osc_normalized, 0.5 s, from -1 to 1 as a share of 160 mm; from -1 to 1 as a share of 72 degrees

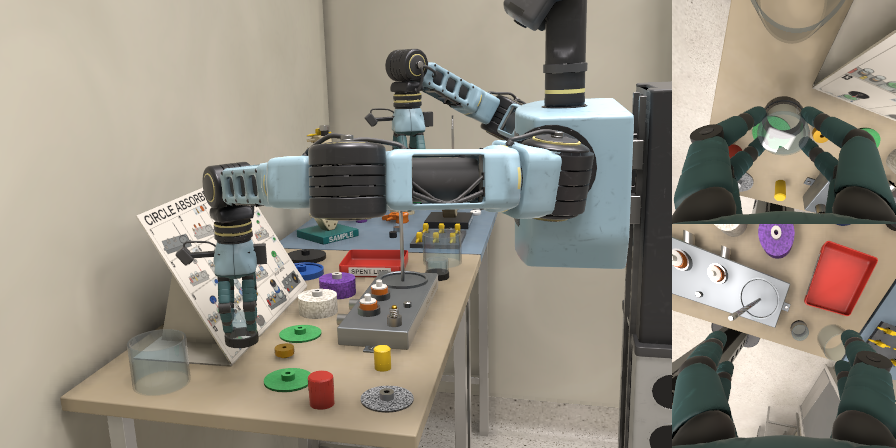R 362 -298 262, 0 0 -100, 34 -94 0, 112, tips 19 -66 131, 19 66 131, -19 66 131, -19 -66 131. L 549 202 104, 1 0 -100, 36 -93 1, 34, tips 19 24 130, 19 -25 131, -19 -25 131, -19 25 131. Base. Camera 77 1169 506, 29 -93 -23, -96 -28 -5

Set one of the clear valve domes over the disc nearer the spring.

[0.000, -0.002, -0.001, 0.000, 0.000, 0.000, -1.00, 0.000, 0.000, 0.000, 0.000, 0.000, 0.000, 0.000, 0.000, 0.000, 0.000, 0.000, 0.000, -0.416, -0.627, 0.120, -0.001, 0.006, 0.183, 0.67, 0.000, -0.013, -0.006, 0.000, 0.026, -0.006, 0.000, 0.021, -0.007, 0.000, -0.025, -0.007, 0.000, 0.000, 0.000]
